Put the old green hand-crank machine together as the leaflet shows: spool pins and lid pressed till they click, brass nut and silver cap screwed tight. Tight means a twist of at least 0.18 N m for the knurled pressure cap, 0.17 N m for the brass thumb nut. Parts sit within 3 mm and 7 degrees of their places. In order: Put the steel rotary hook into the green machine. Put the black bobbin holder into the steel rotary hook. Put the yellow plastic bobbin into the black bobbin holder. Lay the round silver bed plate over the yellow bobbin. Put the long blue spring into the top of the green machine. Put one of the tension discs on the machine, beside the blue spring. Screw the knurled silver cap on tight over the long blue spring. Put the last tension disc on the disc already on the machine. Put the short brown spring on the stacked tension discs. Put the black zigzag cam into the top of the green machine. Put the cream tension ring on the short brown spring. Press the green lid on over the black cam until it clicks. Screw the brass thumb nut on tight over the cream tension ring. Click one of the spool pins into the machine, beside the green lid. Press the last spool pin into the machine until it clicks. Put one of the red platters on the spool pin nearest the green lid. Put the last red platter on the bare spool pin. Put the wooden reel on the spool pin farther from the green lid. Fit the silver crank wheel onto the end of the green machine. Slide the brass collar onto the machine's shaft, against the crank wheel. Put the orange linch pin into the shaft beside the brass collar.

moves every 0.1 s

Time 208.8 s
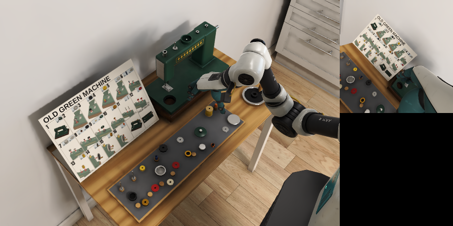C553 R528719425500600500415500552096t515488623i521606624m504606625r487607622l472604602e598731418

R500498498
R500495498
R500488498e502489501
R500479498e504480500
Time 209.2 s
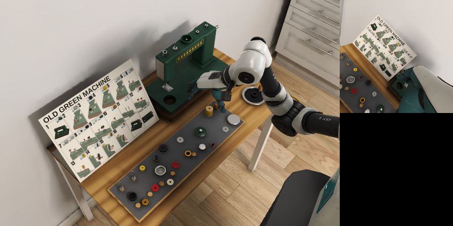C553 R528716425500600500415500552096t515488623i521606624m504606625r487607622l472604602e598730418

R500473499e504474500
R501476498e504476500
R501481498e505480499
R500488499e505487499
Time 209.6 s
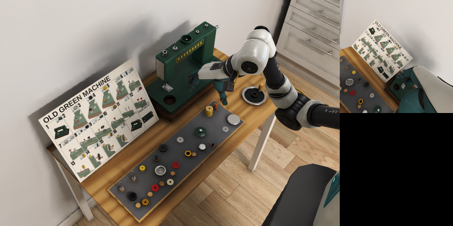C553 R528707425500600500415500552096t515488623i521606624m504606625r487607622l472604602e598720418

hold
hold
hold
R500497498
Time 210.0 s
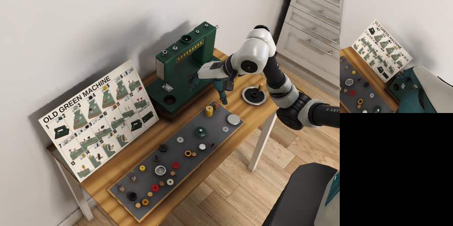C553 R528707426500600500415500552096t515488623i521606624m504606625r487607622l472604602e599719417

hold
B501500502
B505501511
B513503528
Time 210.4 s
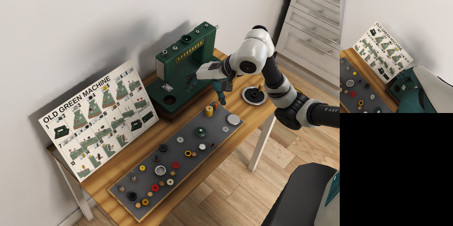C553 R525706424500600500413500550096t515488623i521606624m504606625r487607622l472604602e597719417

B522505545
B528507557
B530508561
B529507560
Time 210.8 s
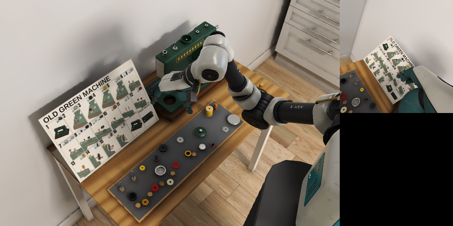C553 R499707414500600500407500537096t515488623i521606624m504606625r487607622l472604602e571719417

B524506552
B518504539
B509502521
hold
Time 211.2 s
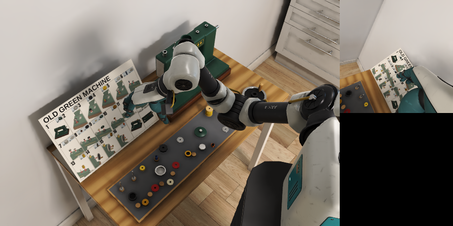C553 R481707403500600500403500525096t515488623i521606624m504606625r487607622l472604602e552719416

hold
hold
hold
hold
